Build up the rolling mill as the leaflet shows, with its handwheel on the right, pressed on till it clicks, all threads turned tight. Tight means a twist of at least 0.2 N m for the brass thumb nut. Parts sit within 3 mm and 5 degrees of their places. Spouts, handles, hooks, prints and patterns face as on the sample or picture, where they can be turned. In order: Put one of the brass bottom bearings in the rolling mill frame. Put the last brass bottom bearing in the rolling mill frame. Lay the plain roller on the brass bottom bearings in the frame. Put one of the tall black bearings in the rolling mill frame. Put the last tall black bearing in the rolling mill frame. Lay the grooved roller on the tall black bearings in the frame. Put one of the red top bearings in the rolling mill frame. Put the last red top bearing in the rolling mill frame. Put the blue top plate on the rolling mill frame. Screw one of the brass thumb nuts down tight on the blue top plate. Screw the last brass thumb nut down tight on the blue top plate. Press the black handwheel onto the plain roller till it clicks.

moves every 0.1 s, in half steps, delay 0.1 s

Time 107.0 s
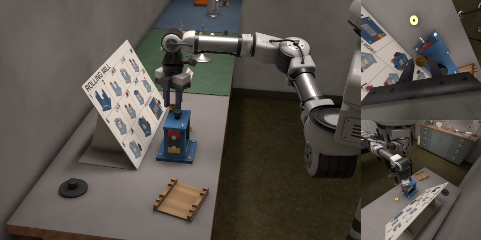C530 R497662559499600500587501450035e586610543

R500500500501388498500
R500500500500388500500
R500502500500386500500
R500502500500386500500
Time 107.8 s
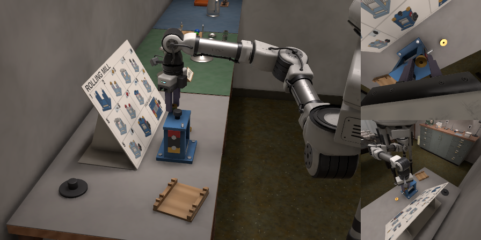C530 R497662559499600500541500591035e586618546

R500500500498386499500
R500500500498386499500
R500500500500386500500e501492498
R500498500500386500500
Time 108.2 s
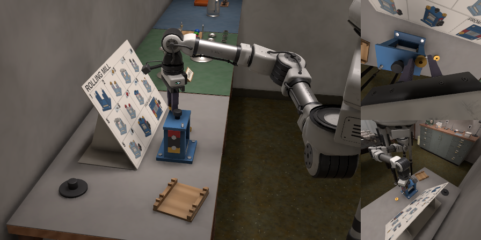C530 R497662559500600500460500591035e585622547

R500498500500388500500
R500502500500388500500
R500502500500386500500e502502501
R500500500501386498500e502484497
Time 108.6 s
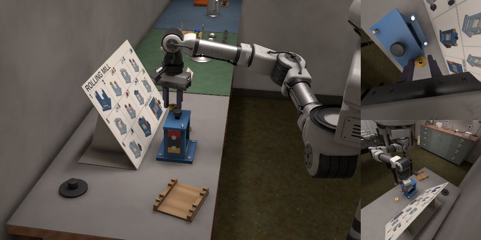C530 R497662559499600500405499532035e585622547

R500498500501386498500
R500498500498386499500
R500500500498388499500
R500500500500388500500
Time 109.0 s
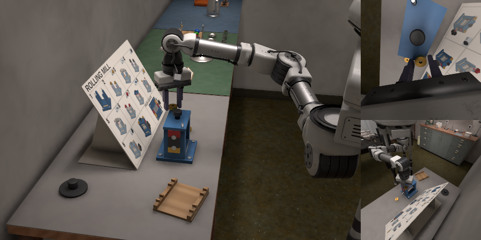C530 R497662559500600500413500451035e585621547

R501500498500392500465
R500502500500420500500
R500500500500460500500
R500500500500524500500
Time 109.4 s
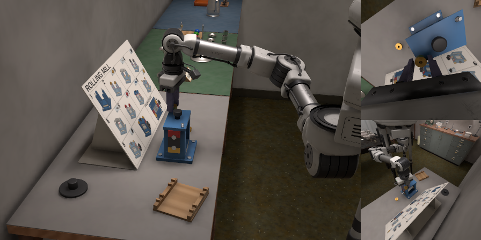C530 R497662559499600500468500405035e585624547

R500498500500582500500
R500498500500608500500
R500498500500614500500
R500498500500614500500
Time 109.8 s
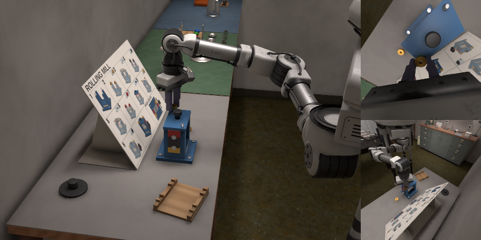C530 R497662559500600500439500421027e585622547

R498498499500614500500
R498498499500612500500
R498498499502612501500
R498498499502614501500
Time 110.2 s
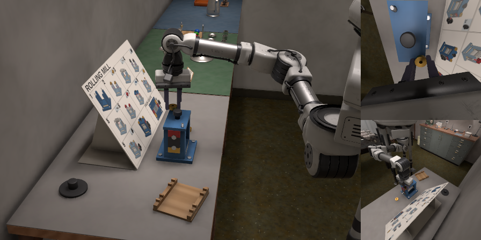C530 R497662559500600500400500502027e585619546

R498498499502614501500
R498498499499614502500
R498498499499612502500
R498498499502612501500e502472492
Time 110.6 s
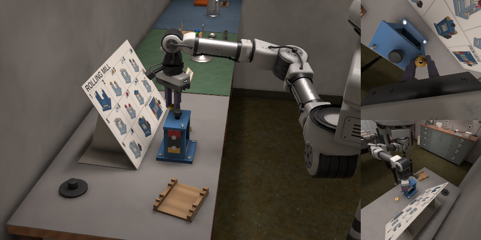C530 R497662559500600500435500576027e585616545

R498498499502614501500
R498498499502614501500
R498498499501614503500
R498498499501614503500e501496498
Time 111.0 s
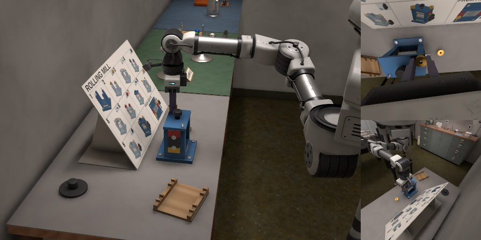C530 R497663559500600500512500599027e586611544

R498498499502612501500
R498498499502612501500
R498498499502614501500e499502502
R498498499500614500500
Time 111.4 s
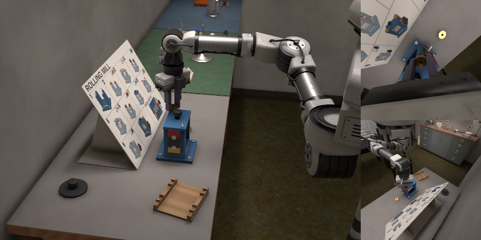C530 R497663559500600500582500558027e586608543

R498498499500614500500e498500499
R498498499502614501500e499508502
R498498499501612503500
R498498499499612502500e499492497
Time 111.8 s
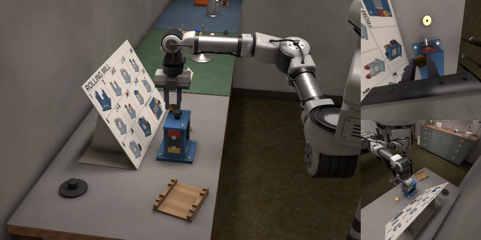C530 R497663559500600501598500478027e586610543

R498498499499614502500e499504502
R498498499501614503500
R498498499501608503510
R498498499501582503508
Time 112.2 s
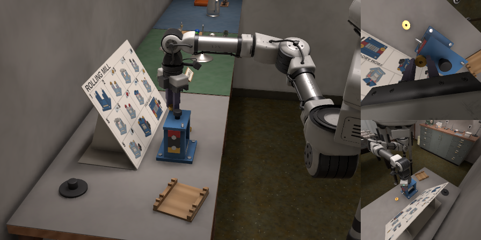C530 R497663559500600500549500413027e586609543

R498498499500550500500
R500498500500522500500
hold
hold
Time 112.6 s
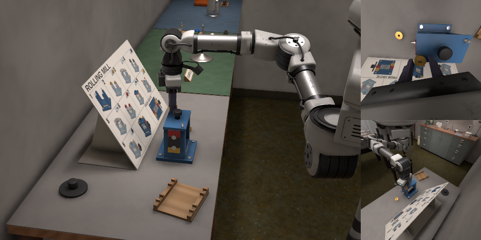C530 R497662558500600500510500400037e585606542

R500500500500500500500
hold
hold
R500500500500454500500
R500500500500408500500e503526511
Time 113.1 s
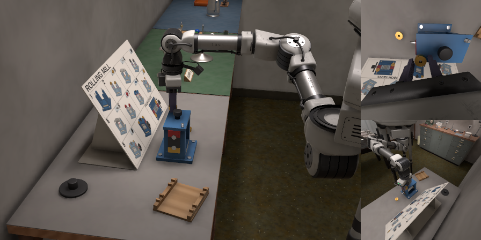C530 R497662559500600500512500401035e586606542

R502502501500388500500
R500502500500388500500
R500500500501386498500
R500500500501386498500
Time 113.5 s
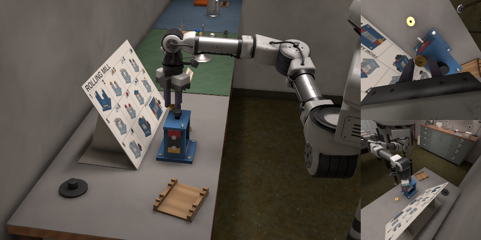C530 R497663559499600500580501440035e586611544

R500500500500386500500
R500500500500388500500
R500500500500388500500
R500500500500386500500
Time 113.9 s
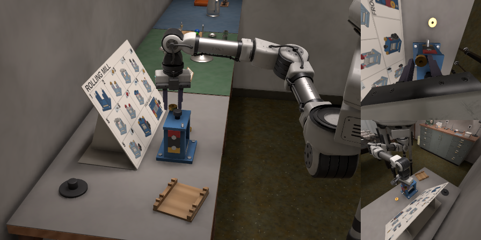C530 R497662559499600500598500519035e586615545

R500502500500386500500e496524507
R500500500501386498500
R500502500501388498500
R500500500500388500500
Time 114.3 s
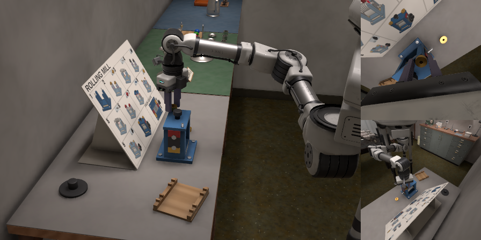C530 R497662559500600501551500586035e585620546

R500500500498386499500
R500500500500386500500e501494498
R500500500500386500500
R500498500500386500500
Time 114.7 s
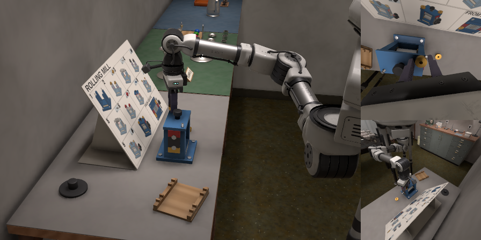C530 R497663559499600500471500596035e585621547

R500500500500388500500
R500500500501388498500e497502501
R500500500501386498500e502484497
R500500500500386500500
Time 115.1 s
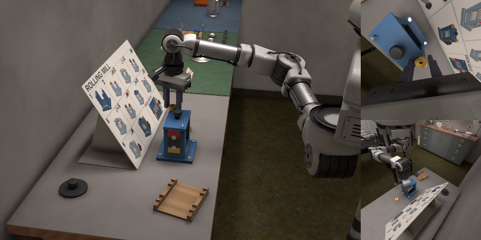C530 R497662559500600501410499543035e585622547

R500500500498386499500
R500502500499386497500
R500500500500386500500e498492499
R500498500500388500500e502482497
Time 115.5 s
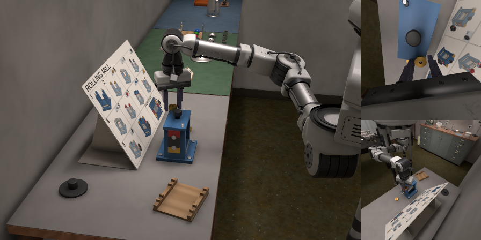C530 R497663559500600500408500461035e585622547

R500498500500388500500
R500502500500392500465
R500502500500416500500
R500500500500454500500
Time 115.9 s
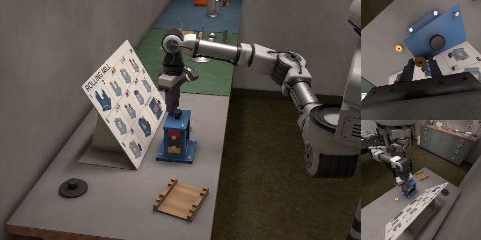C530 R497663559499600500463500407035e585621547

R500498500500520500500
R500500500500580500500
R500500500500608500500
R500500500500614500500
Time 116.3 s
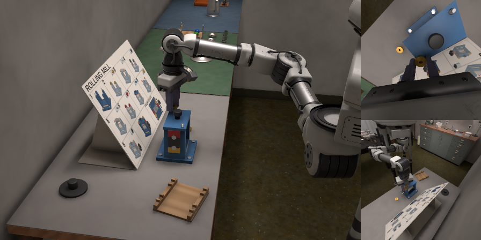C530 R497663559500600500440500420027e585621547

R500500500500614500500
R498500499500614500500
R498500499500612500500
R498500499502612501500
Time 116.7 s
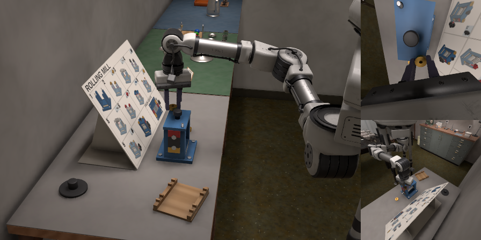C530 R497663559500600500402500481027e585618546

R498500499502614501500
R498500499500614500500
R498500499499614502500e502474492
R498498499501612503500
